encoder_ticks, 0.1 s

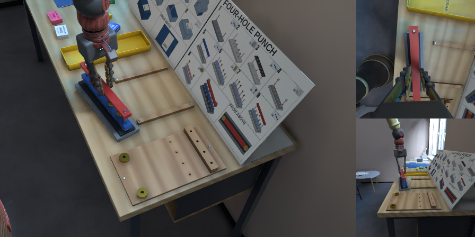R joints -34 40 40 75 -3 23 -59, 538 331 102, 5 1 -100, 99 10 5, 23. Torso joints 404. Camera 264 -408 869, 39 52 -76, 85 -51 9
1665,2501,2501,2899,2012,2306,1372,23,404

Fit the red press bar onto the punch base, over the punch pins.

1671,2524,2485,2878,2042,2346,1342,13,404
